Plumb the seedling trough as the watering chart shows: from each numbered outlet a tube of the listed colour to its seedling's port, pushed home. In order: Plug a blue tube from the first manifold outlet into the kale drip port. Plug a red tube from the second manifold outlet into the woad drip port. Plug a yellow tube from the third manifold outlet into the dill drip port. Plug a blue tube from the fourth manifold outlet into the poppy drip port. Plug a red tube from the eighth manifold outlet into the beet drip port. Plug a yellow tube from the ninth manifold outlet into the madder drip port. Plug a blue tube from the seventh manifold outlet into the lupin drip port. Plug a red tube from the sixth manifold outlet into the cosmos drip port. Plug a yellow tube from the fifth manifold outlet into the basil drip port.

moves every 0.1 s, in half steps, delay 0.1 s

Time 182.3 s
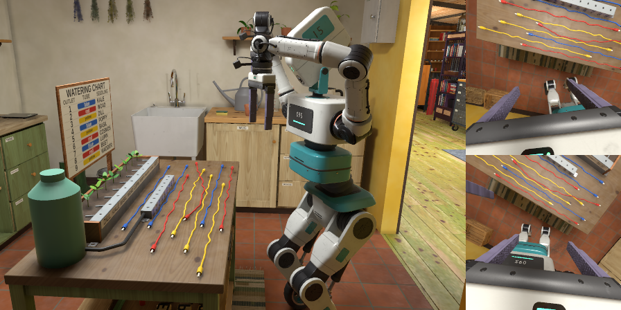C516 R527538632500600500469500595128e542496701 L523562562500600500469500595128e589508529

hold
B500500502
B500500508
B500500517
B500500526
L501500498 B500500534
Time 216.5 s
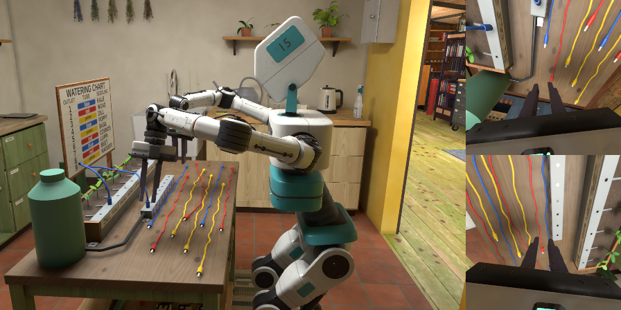C516 R444616627496595532405487527024e490551666 L436613507492592461596518520025e499554485

R509536584527486486500e503500513 L521552471470516486500
R509540577530486486500e496512505 L519552474471516484500
R507546568530486486500 L513550477471516484500
R506546556527488486500 L510548482473516486500
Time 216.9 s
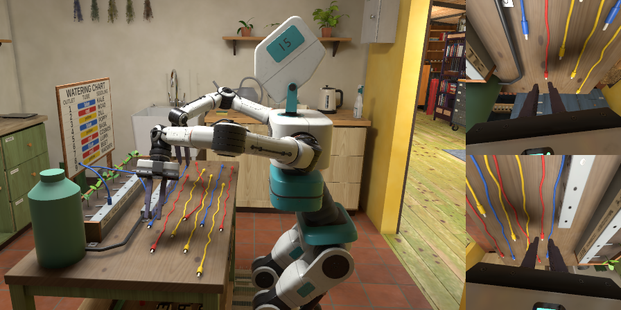C516 R446624645501586551401493514024e491552669 L440624501496581442599509505025e496557487

R505542545523488488500 L507542485476514488500
R503530531516492493500 L503530490482510490500
R502518520509496495500 L502518494489506494500
R501508508504498498500 L501508498e497498507
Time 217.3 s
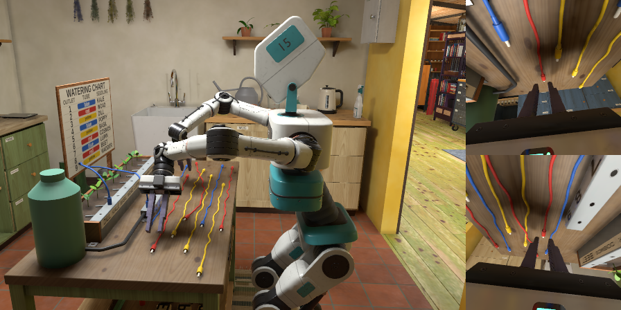C516 R447632653504577564400500506024e488557668 L441632498496571430600500495025e492561491

hold
hold
hold
hold
R500514503 L501514493500498500500
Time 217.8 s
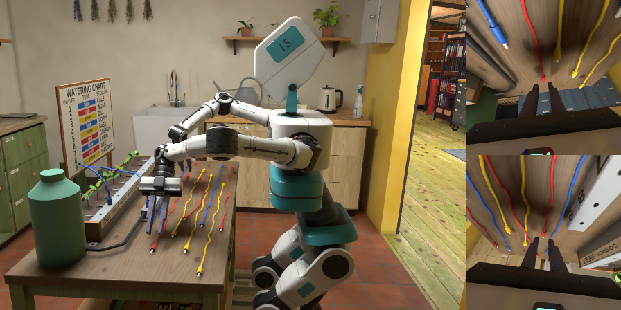C516 R447633654504576564400500506024e488558667 L441633498496571429600500494025e492561492

R501528506500498500500 L502526488500496500500
R501538508 L501536483500494500500
R501538508500498500500e497512503 L501538483
R499532507 L500532487500498500500
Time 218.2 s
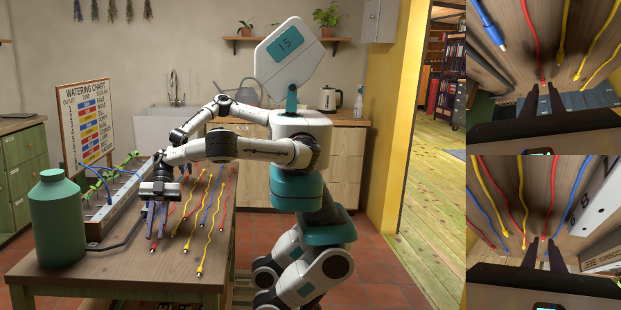C516 R447638655503576564400500505024e488561668 L442638495498571429600500497025e491564492

R499518504 L499518492
R500508503 L500508497
hold
hold
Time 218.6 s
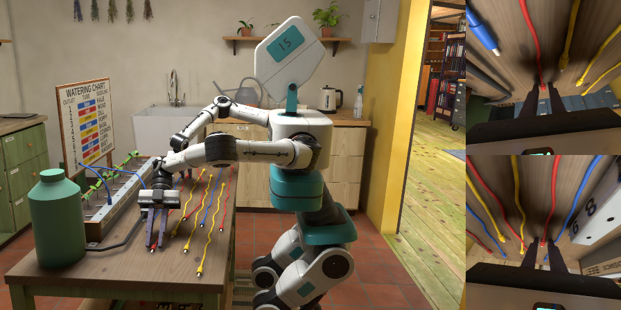C516 R447642656503576565400500504024e487562668 L442642494499571429600500498025e491566491

R500504503498498499476 L500504500500500500476
hold
R500504503500500500500
hold
hold
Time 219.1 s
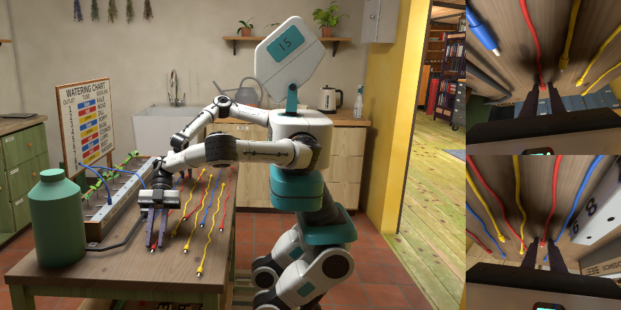C516 R447642656502577564400500503017e487562669 L442642494499570429600500498024e491566491

hold
hold
hold
R500494500 L497492500
R500480500 L497480500
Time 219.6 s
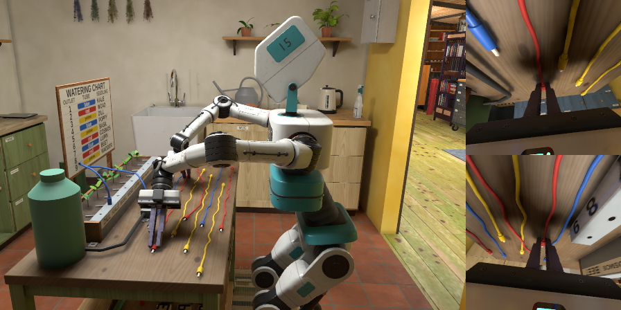C516 R447642656502577564400500504012e487562669 L442642494499570429600500498012e491566491

R501456498497502500500 L500458500503498503500
R503440497493502502500 L504442501506498502500
R505432494485506506500 L507432503515496504500
R510430490477508507500e528454541 L508430506524492509500e535464467
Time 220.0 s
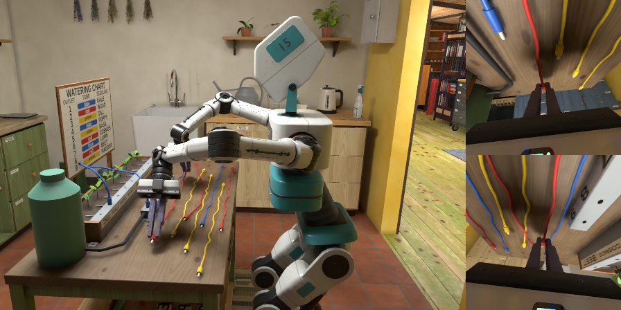C516 R448632656502579561400499505012e489558671 L442632494498573432600502499012e493562489

R513428487471510510500 L511430506530488511500e542466462
R513428484468512510500 L512430507531488512500e544472461
R513430484467512509500 L511428509532488511500
R513430484467512509500 L510428510534490512500
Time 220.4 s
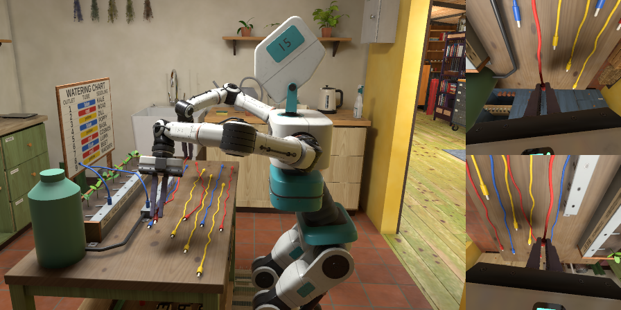C516 R450616653499591542401493514012e497549682 L444616495496586450599510509012e502555481

R513428484468512510500 L510428510534490512500
R512426482468512510500 L511428509533488514500
R512426482466512511500e540482540 L510428510533488514500
R511426483466512511500 L510426510532488511500
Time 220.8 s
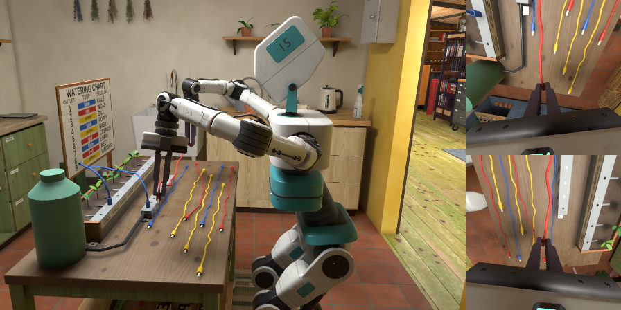C516 R453600649494598518404490524012e505545692 L447600498489596473597516520012e511553473

R511426483466512511500 L510426510532488511500
R508432484468512510500 L507430511534488512500
R498444480468512510500 L500444513532486511500
R483460476467514509500 L492460516531484510500e518498491
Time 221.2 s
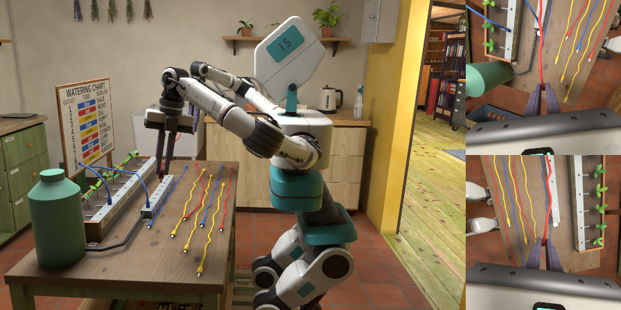C516 R455584645486599494407489536012e513543700 L448584500482598497593518533012e518552469

R469482472468516508500 L484482520531482507500e512504492
R458496469469518506500 L480496522532482505500e508512491
R454504468468520508500 L477504522532480505500
R454504468468520508500e501520514 L475504524532480505500
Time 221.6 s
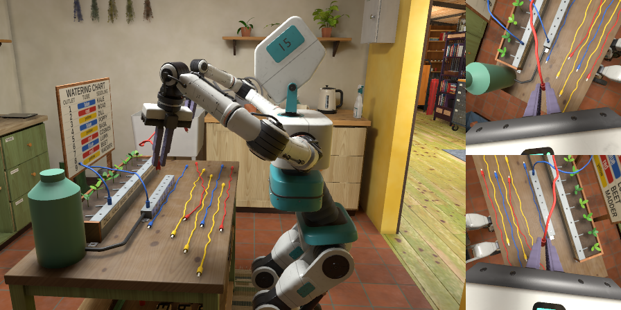C516 R447581638477593471414495552012e514547704 L444581505475595519585512552012e521554467

R454502468470520509500e503518513 L475504524532480505500
R452502466470518509500e500522513 L474504523532480505500
R452504466470518509500e498524512 L474506523532478505500
R454506465471518507500 L477508528529480506500
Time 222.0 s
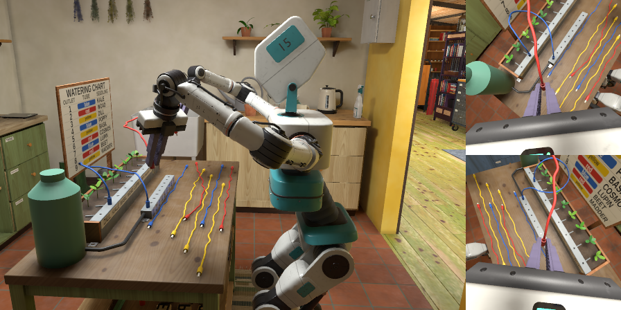C516 R437582632468584456422503562012e514550705 L439582510469589534577502564012e522557465

R459518459475518508500 L483520537523482506500
R464532450481516508500 L488536550519484505500
R470546442487512507500 L494554565513488506500
R473556434491510508500 L498564573511488506500
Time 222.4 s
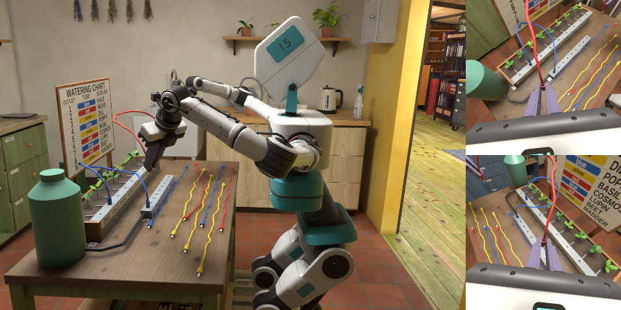C516 R429587622458574448430510571012e512555706 L436588519460581544567493574012e525562462

R476562431494510508500e473506476 L501570578508488506500
R477562430495510506500e470504470 L504572578508490506500
R477562430495510506500e467506465 L501572578506490505500
R477562430494510508500e464506458 L501572578506490505500e480502509
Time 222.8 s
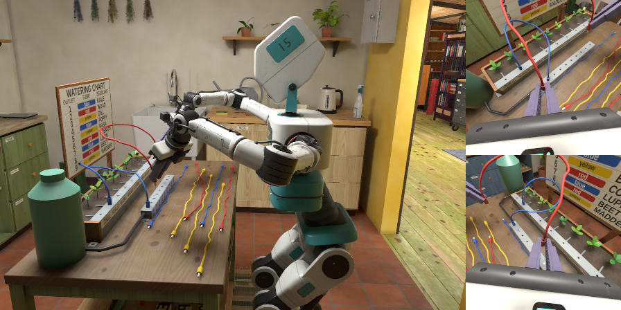C516 R423600607451569448435510575012e506557701 L436603536453576544561492579012e526567461

R475560433494510508500e463508454 L501568575506490505500
R472554433495510506500e460512447 L499562571505490507500
R464542440498506506500e461512443 L492552561502494507500
R456530446502504507500 L483540546501496508500
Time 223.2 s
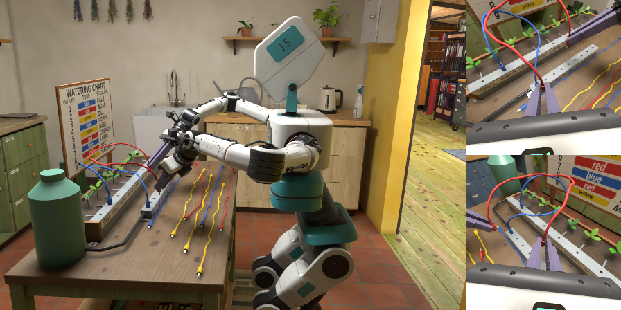C516 R418613592444565448440511579012e497559690 L436618552447573543555491583012e519567464

R448514453504502508500 L475526531498498509500
R444506457505502509500 L471520523495500509500
R443500462506502508500 L469516519494500508500
R447500464506500508500 L470512517495500506500
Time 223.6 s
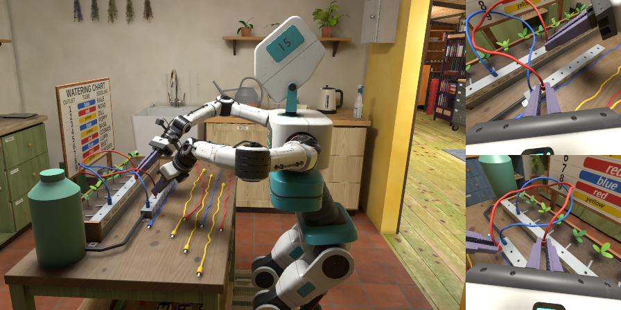C516 R407616581440563451440505580012e490562677 L430623559442570541555496584012e511568469

R459498472505500507500 L479508514496500505500
R474498481503500505500 L487504510498500506500
R488498493 L495502503
hold
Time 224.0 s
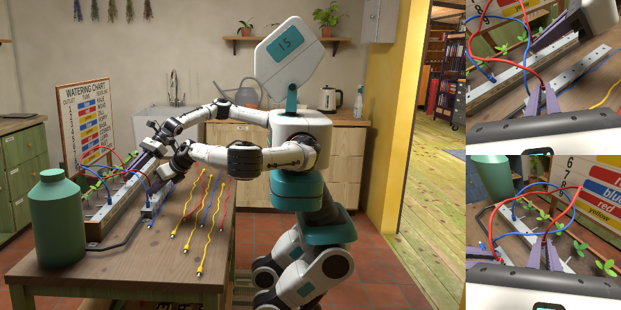C516 R399616576438563453440500580012e487564667 L426625562439569539555500584012e506568472

hold
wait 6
R499508502 L500506500
R499516502502502501500e501498498 L502514501500500497500
R499518502e499498494 L502516501
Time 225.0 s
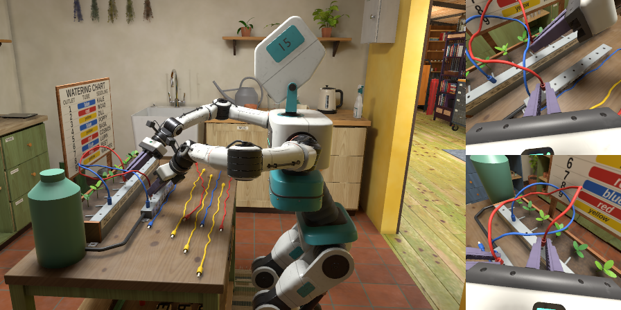C516 R399616576438563453440500580012e486564666 L426626562439569539555500584012e506569472

R501514498 L500514500
R500514500 L500514500
R500514500 L500512500
L500510500
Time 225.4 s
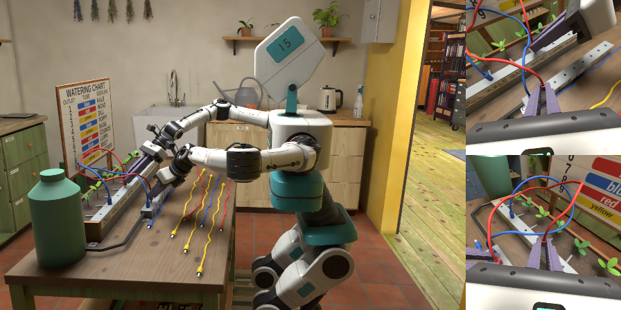C516 R399620576437562454441500580012e486565666 L426629562440570539555500584012e506570473

hold
hold
R500522503 L503520500
R503534503 L504534498
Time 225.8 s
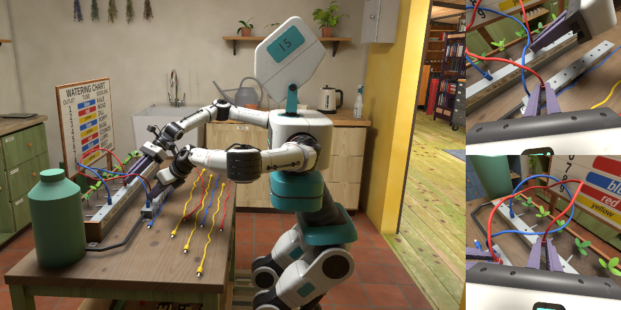C516 R399620576437562454441500580012e486565666 L426629562440569539555500584012e506570473

R505540504 L505538497
R505544504 L505540497
R499546502503500493500 L501546498
R496542499 L499540502
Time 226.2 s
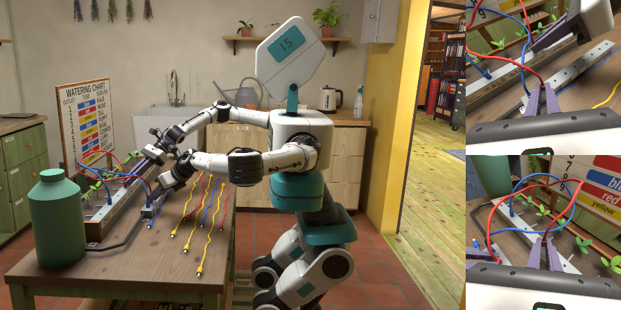C516 R399622576435560453440499580012e486567667 L426632562437567540555501584012e506573472

R497528500 L500528500e491492508
R502514501 L503514500
R502504501 L503502500
R502496501 L503496500
